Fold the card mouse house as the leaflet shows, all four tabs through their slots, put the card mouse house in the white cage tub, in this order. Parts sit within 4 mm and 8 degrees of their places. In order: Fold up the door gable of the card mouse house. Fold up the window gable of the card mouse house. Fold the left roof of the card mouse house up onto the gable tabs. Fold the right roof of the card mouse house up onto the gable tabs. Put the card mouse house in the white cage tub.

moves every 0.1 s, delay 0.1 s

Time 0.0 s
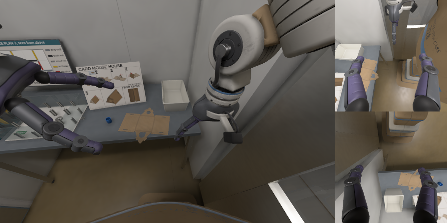C547 R525571292500600500400500499126t500426646i500574647e570473263 L469537286576562518518507402126t500575646i500426647e373527274

R501499499 L501499499
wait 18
B502503498
B505509492
L500499499 B511518485
B517528477
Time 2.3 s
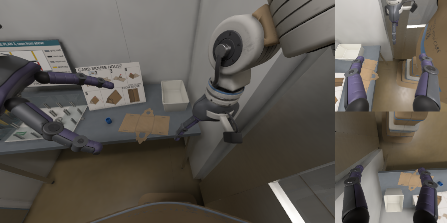C547 R525571292500600500400500499126t500426646i500574647e568473264 L468537286576562518518507402126t500575646i500426647e371527277

B523537470
B527543464
B531550459
B535555455
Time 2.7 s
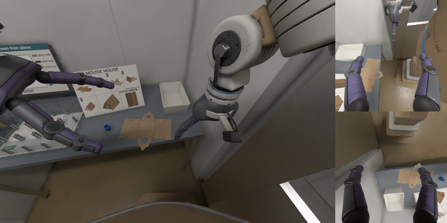C547 R525571292500600500400500499126t500426646i500574647e568473264 L468537286576562518518507402126t500575646i500426647e370527278

B538558452
B539560450
B538559451
B537558452
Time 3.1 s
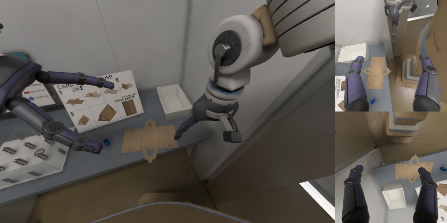C547 R525571292500600500400500499126t500426646i500574647e571473263 L468537286576562518518507402126t500575646i500426647e373527275

B535555455
B532550459
B528545463
B523537469
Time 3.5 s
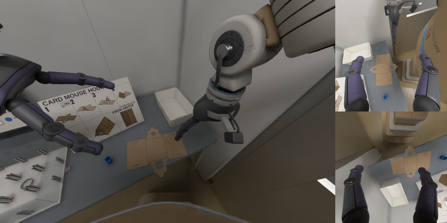C547 R525571291500600500400500499126t500426646i500574647e570473263 L469537286576562518518507402126t500575646i500426647e372527277

B517528477
B512518485
B506509492
hold
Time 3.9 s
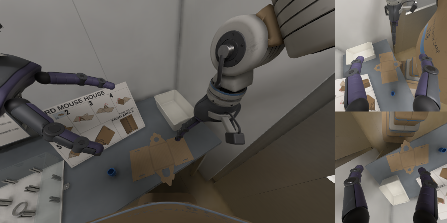C547 R526571291500600500400500499126t500426646i500574647e572473262 L469537285576562518518507402126t500575646i500426647e374526275

hold
hold
hold
hold
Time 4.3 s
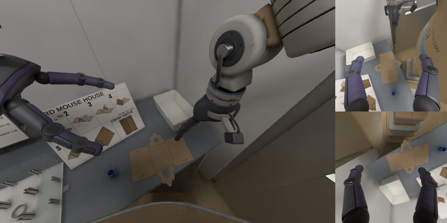C547 R525571291500600500400500499126t500426646i500574647e570473263 L469537286576562518518507402126t500575646i500426647e373527275

hold
hold
R498502501500494502500t500503500i500497500e502504509 L505502499495497499500t500497500i500504500e499500499
R494505503499488504500t500512500i500488500e505509518 L507507500488493498500t500488500i500512500e499499499
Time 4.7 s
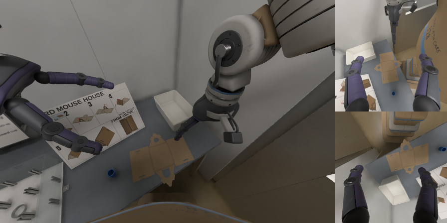C547 R525571292500600500400500499126t500426646i500574647e571473263 L469537286576562518518507402126t500575646i500426647e373527274

R489508506499481506500e508515526 L510512502481488498500t500488500i500512500e503501504
R486511509499475508500t500510499i500489499 L514516502476484498500t500490500i500511500
R484514510500471510500t500507500i500490500 L516519502473481498500t500493500i500511500
R483515510501469512500t500506500i500489500 L516520501472480498500t500495500i500511500
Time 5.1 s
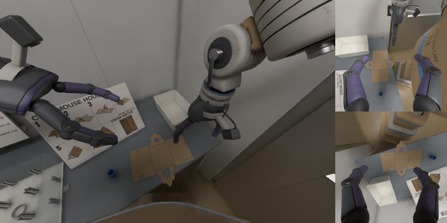C547 R519575295491600497405491469104t500439646i500560647e573479274 L473543287575565514536478409104t500561646i500440647e376527278

R483516511502469512500t500505500i500488500 L516521500472479499500t500495500i500511500
R484516512503470512500t500506500i500489499 L515521500473479500500t500494500i500511499
R485518512504470513500t500507500i500489494 L515522500473478500500t500493500i500511494e512500510
R486519512505471513500t500508500i500488489e504523523 L515522500474478501500t500492499i500512489e511499509
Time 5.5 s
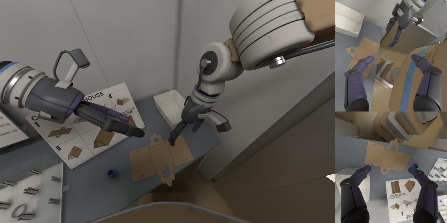C547 R511582300477597492431478432083t500447646i500546646e573486282 L479553288572568509559446440083t500554646i500454646e381529284

R487521513506471513500t500508499i500487485e505527524 L515523500475477501500t500492499i500513485
R487523514508471514500t500508496i500489489e507532525 L514524500475476502500t500492496i500511489
R489526515509471514500t500508492i500490494e508536525 L514525499475475503500t500492493i500503494
R491528515511471513500t500509490i500490499e507537523 L513525498476475503500t500492490i500503498e517499512
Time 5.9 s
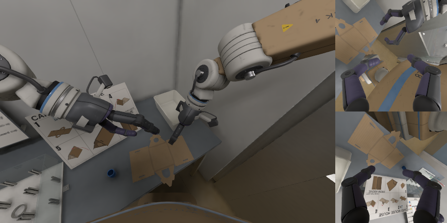C547 R506590305465593488464475410059t500456645i500531632e575495290 L484562288569572506572433479059t500544645i500469632e386530288

R493531514512472512500t500512488i500495500e505539521 L513525498478475504500t500488488e517496511
R495534513512472511500t500510491i500495500e504543520 L512526498478473504500t500490493i500501500
R498534511511476509500t500508495i500496500e502538515 L511527498479473504500t500495501i500507498
R500532509510479507500t500505499e500533512 L510528498479472504500t500506504i500501500e521501509
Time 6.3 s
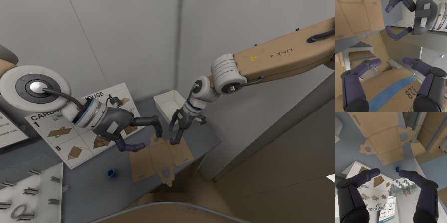C547 R502606312455588484512489401035t500471631i500522631e577515300 L489575288562578505572440535042t500530632i500471630e397530295

R501524505508484505500t500505500i500498500e500526508 L509528498481472505500t500502498e521498509
R501518502506488503500t500506500e499519505 L508528498482470505500t500498495
R501509500504494501500t500505499i500497499e499510503 L508529497483470505500t500495495e525501509
Rt500503500i500500499e499504501 L507529498484469505500t500500499i500502500e525498509
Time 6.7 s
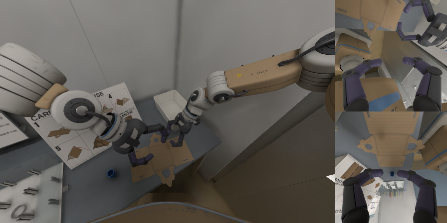C547 R502615314453586483534499406026t500477630i500520631e576522302 L493587287554584507553460575042t500531631i500473630e407530298

R501499499t500501499i500496498 L505529499486469505500t500494497i500510496e526502508
Rt500501500i500501500 L505530498487467505500t500498499i500499500e530505508
L504529499489467504500t500499500e529500506
L503528499490468503500e528501504
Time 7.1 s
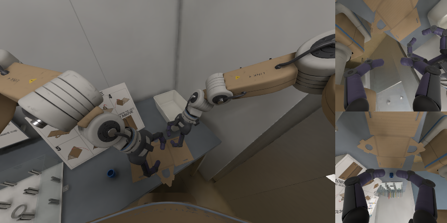C547 R502616314453587483534500406022t500479630i500518630e577523302 L495600287544589511515481597034t500527629i500476629e419530301

L501526499492470502500e527505503
L500523500494473502500e525504502
L500517500497480501500e521496500
L500511500498486501500
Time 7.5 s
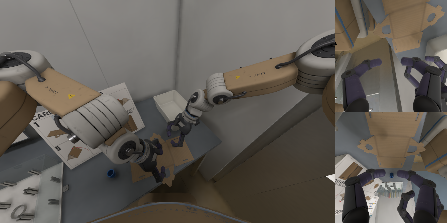C547 R502616314453587483534500406023t500480630i500519630e576523302 L495612288535592517475491596040t500529630i500472630e430530302

L500505499499493501500
hold
hold
hold
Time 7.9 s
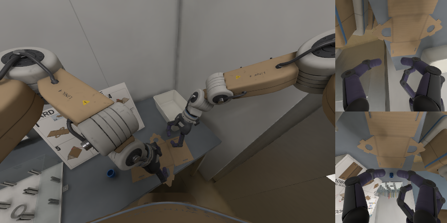C547 R502616314453587483534500406023t500480630i500519630e576523302 L495614288533593519467492594040t500529630i500472630e432530302

hold
hold
L499498498
R499497498 L499497498
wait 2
L500499498
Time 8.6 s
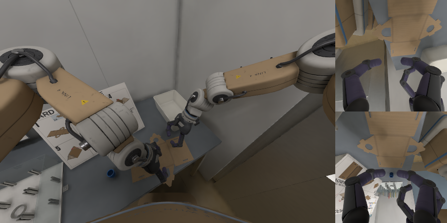C547 R502615314453587483534500406023t500480630i500519630e577522302 L495613288533593520467492594040t500529630i500472630e432529302

hold
R500500499t500505500i500496500 L500500498
R500507498500500501500 L501504497
R499517498499500502500i500496500e503521504 L502509495
R500529498499500503500t500503500i500496500e503530505 L504515493501500500500
R500537498499500503500i500496500e500535505 L506521492502500500500
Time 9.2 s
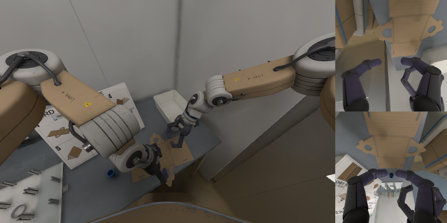C547 R501619314452586483534500406015t500484630i500516630e577526303 L495615288532593520467492594040t500529630i500472630e433531302

R500542498499500503500t500503500i500496500e500543502 L506526491502500501500
R499545498499501503500t500503500i500496500 L507530489502500501500
R500541498500501502500t500504500i500496500 L508532488503500501500
R499534498t500504500i500496500 L507531488
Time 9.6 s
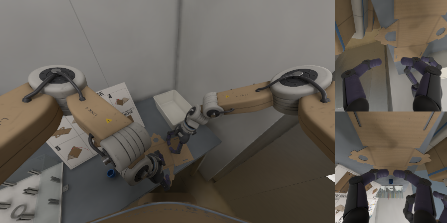C547 R501638313448583481534499406006t500488630i500511630e576546303 L498628284531592522467489594040t500529630i500472630e443544301

R499527498501500501500t500504500i500496500 L506529489502500500500
R499520499t500504500i500495500e498523496 L505526490502500500500
R500513499t500504500 L505522491502500500500
R500508499t500501499i500498499 L504517493502500500500
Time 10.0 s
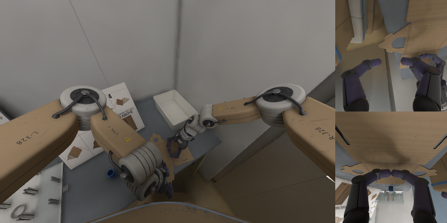C547 R501649313447583481534500406000t500492630i500507631e575554302 L501640280531592525467486593040t500529630i500472630e448554299

R500507499t500502498i500496497 L503513494
R500506499i500496498 L502509495
Rt500506497i500489495 L501504497
R501504499t500511494i500483490
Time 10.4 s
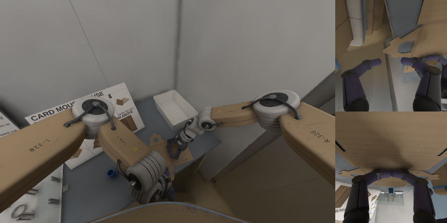C547 R501651313447582481534501406000t500493629i500506629e574556302 L502646279531592526467485593040t500529630i500472630e449559298

Rt500513492i500480486
Ri500481487
R501504499
hold
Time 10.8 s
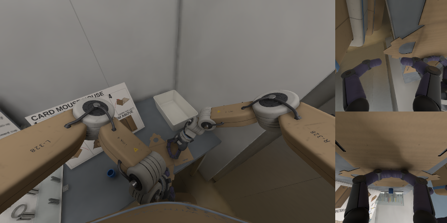C547 R501651314447583481534501406000t500495628i500505628e574556302 L502646279531592526467485593040t500529630i500472630e449559298

hold
L500506500e496508497
R500505499 L499513501501499501500e492519496
L499514501
Rt500511493 L498510501
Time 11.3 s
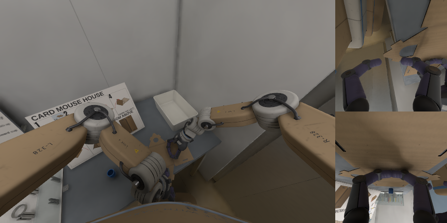C547 R500651314447583481534501406000t500495628i500505628e574556302 L502650279530592527466484593040t500529630i500472630e447564297

L498505503
L498501504
L498498505
L497496504
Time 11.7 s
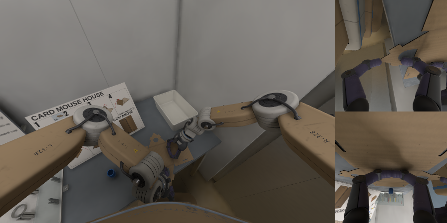C547 R500651314447583481534501406000t500495628i500505628e574556302 L502652281530592527466484593041t500529630i500471630e445565297

L498495503
L499494502i500503500
L499493501
L499492500i500504500
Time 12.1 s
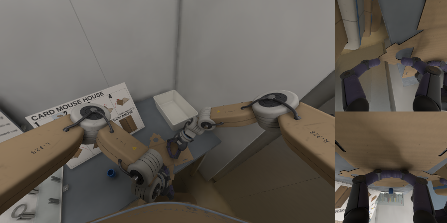C547 R500651314447583481534501406000t500495628i500505628e574556302 L501650282530592527467484593043t500529630i500469631e444563298

L499492501i500505499
L499491501i500506499
L498489502i500506498
L498487503501500500500i500507498
